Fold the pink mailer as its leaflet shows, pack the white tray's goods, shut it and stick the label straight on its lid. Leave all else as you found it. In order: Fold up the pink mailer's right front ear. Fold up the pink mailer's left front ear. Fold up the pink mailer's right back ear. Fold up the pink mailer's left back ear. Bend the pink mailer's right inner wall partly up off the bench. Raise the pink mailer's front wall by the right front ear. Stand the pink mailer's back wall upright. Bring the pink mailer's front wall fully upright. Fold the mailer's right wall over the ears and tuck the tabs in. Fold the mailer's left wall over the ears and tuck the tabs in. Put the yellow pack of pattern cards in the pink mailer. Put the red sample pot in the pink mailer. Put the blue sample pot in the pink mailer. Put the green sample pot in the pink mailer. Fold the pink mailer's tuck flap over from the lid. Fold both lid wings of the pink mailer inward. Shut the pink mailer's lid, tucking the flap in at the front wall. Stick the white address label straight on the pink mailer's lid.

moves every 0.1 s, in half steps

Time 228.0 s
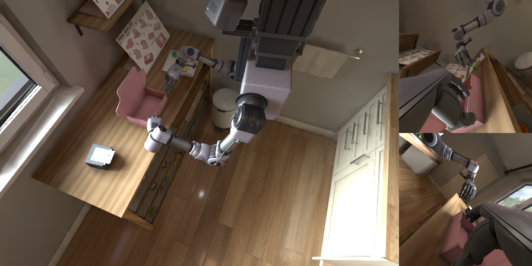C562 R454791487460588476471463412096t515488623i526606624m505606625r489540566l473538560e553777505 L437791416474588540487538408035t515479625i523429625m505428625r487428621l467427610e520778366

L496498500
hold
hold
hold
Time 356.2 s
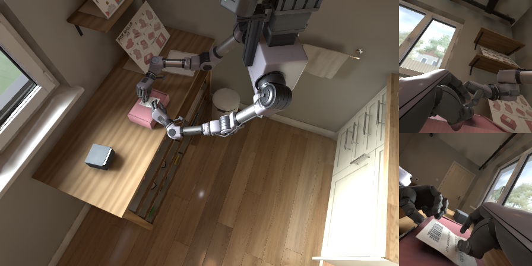C562 R411798467483579442455441433004t515533624i522561625m505543574r489540566l473537559e507763512 L433794459473521594570571504015t515468624i522438626m505438625r489460566l473463559e535772406

L513500491
Rt493483502
L503500499
hold
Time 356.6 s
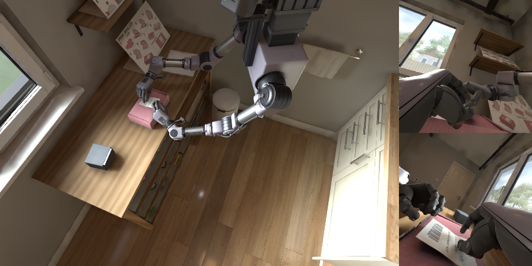C562 R411798467483579442455441433004t515533624i522561625m505543574r489540566l473537559e507763512 L434794458473521594570571504015t515468624i522438626m505438625r489460566l473463559e537773406

Rt493484502
L502498496
R504512500 L508490479
R511510496 L512478457
R524510492 L512466435
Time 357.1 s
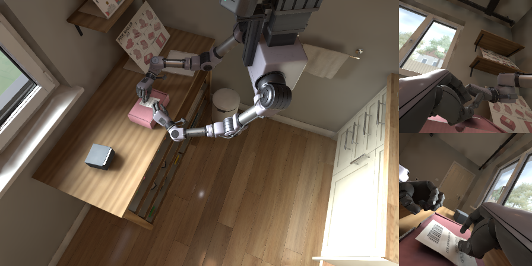C562 R411798466482579442455441433005t513532624i522561625m505543574r489540566l473537559e508764512 L436792453473521594570571504015t515468624i522438626m505438625r489460566l473463559e540775404

R536510486 L506456423
R547512480501502498500t499485503 L500452416
R553514477t502486503 L497454419
R555516478t503486503 L495458427
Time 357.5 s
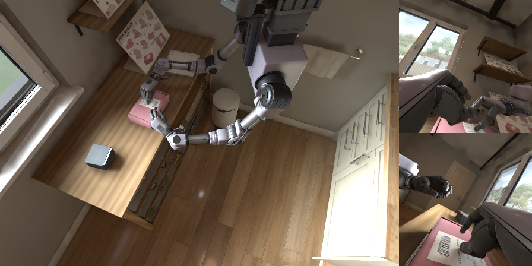C562 R418797464481580443455441433005t508532624i522561625m505543574r489540566l473537559e517770510 L436783438473521594570571504015t515468624i522438626m505438625r489460566l473463559e543777394

R549516477t505487502 L496466445
R533514469t506487502 L498480468
R512514466t506487502 L501496489
R492512476t505488501
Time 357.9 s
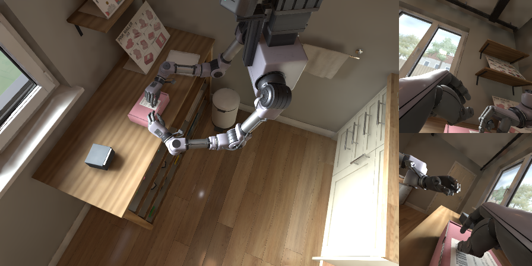C562 R424798458481580443455441433006t514531625i522561625m505543574r489540566l473537559e523773506 L435777428473521594570571504015t515468624i522438626m505438625r489460566l473463559e543776388

R475512488
R463512502 L501500498
R455510514t497490501
R453508524t496490501
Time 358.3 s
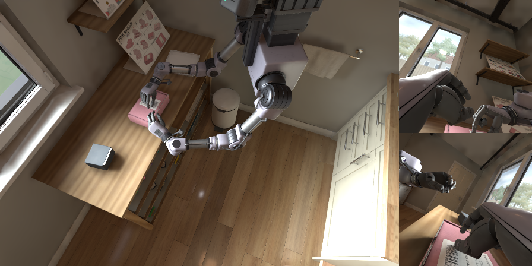C562 R419798457482580442455441433007t521530625i522561625m505543574r489540566l473537559e515769506 L435777427473521594570571504015t515468624i522438626m505438625r489460566l473463559e543776388

R455506525t494490502
R453506524t493491502
R453508524t492491502
R457508524t491491501
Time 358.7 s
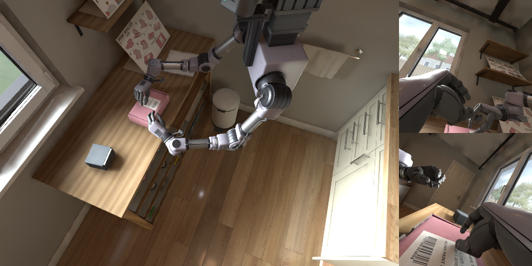C562 R407798462483579442455441433005t519532625i522561625m505543574r489540566l473537559e503760508 L435777427473521594570571504015t515468624i522438626m505438625r489460566l473463559e543776388

R466508528t491490501
R486508538502500501500
R506506543t494489501
R520508545
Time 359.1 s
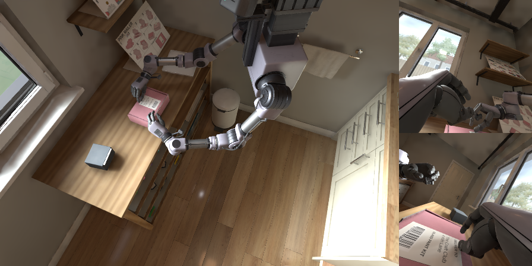C562 R403798469482580442455441433004t513533624i522561625m505543574r489540566l473537559e499755512 L435777427473521594570571504015t515468624i522438626m505438625r489460566l473463559e543776388

R527508540 L502502501
R534508521t498490502
R544510501t500490502
R551510487t501490502
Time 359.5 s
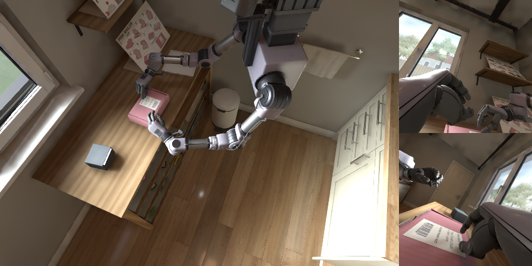C562 R409798473482580442455441433005t511532624i522561625m505543574r489540566l473537559e506762516 L434777428473521594570571504015t515468624i522438626m505438625r489460566l473463559e543776388

R553510481t502490502
R552510479t503490502
R551510478
R551512478t502491502
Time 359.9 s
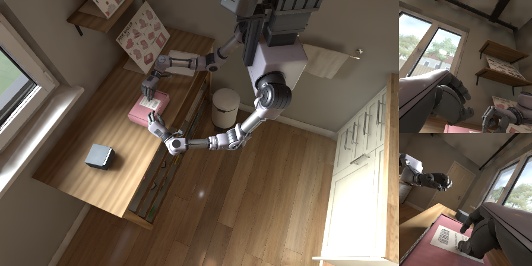C562 R419798469481580443455441433005t513532624i522561625m505543574r489540566l473537559e518770515 L435777427473521594570571504015t515468624i522438626m505438625r489460566l473463559e543776388

R551510478t502491502
R547504480
R538496485t502492502
R522486491
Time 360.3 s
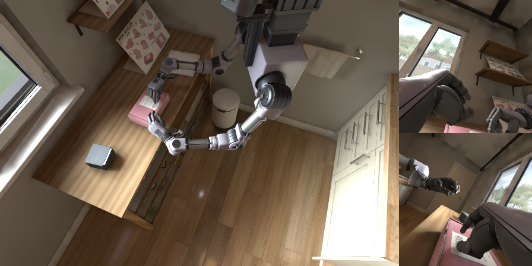C562 R428798465482580443455441433008t515529625i522561625m505543574r489540566l473537559e526775514 L435777427473521594570571504015t515468624i522438626m505438625r489460566l473463559e543776388

R509480495
R501484498t500503499
Rt499507498
hold
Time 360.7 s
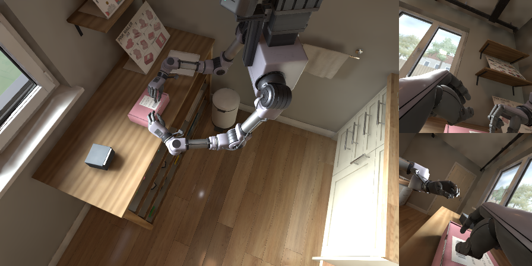C562 R429795465482580443455441433009t516528625i522561625m505543574r489540566l473537559e527775513 L435777427473521594570571504015t515468624i522438626m505438625r489460566l473463559e543776388

Rt499504499
R501498503t499498500i500504501 Lt500502500i500498500m500498500
R507492508t500494500i501507501 Lt500505500i500495500m500495500
R515482514t500491500i501510500 Lt500508500i501492500m500492500
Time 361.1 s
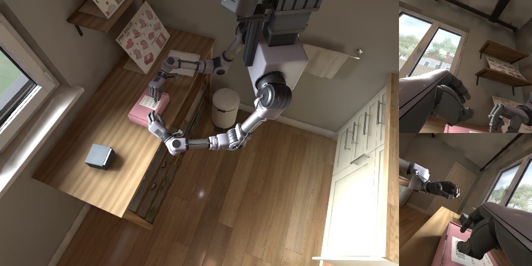C562 R430794465482580442455441433010t515529625i522564626m505543574r489540566l473537559e528775514 L435777427473521594570571504019t515470624i522436626m505436625r489460566l473463559e543776388

R525466526t500489500i501510500 Lt500510500i501490500m500490500
R534454536t500491500i501509500 Lt500511500i501490500m500490500
R540444546 Lm500493500
R543440549
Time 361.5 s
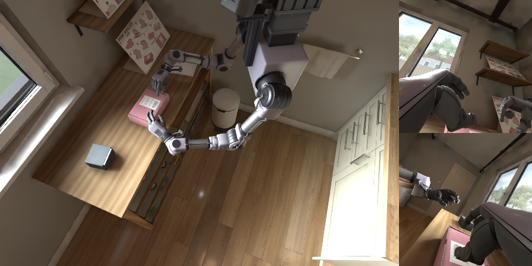C562 R437784473482580443455442433027t515518624i523576626m505543574r489540566l473537559e533776524 L435777427473521594570571504042t515482624i523424626m505424625r489460566l473463559e543776388

R542442547
R535450537
R525464526
R516478517
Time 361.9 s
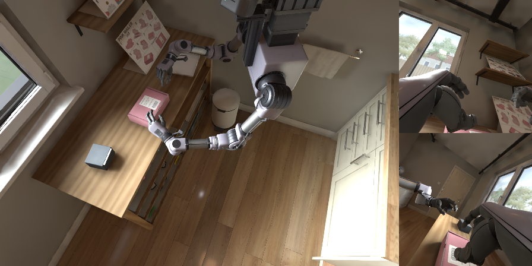C562 R445773481482580443455442433028t515517624i523576626m505543574r489540566l473537559e539773539 L435777427473521594570571504045t515483624i523424626m505423626r489460566l473463559e543776388

R507490508
hold
hold
hold
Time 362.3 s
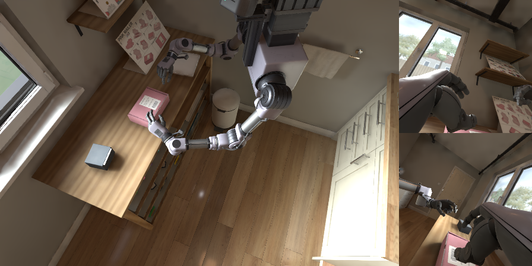C562 R446772482482580443455441433028t515517624i523576626m505543574r489540566l473537559e539772542 L435777427473521594570571504045t515483624i523424626m505423626r489460566l473463559e543776388

hold
hold
hold
hold
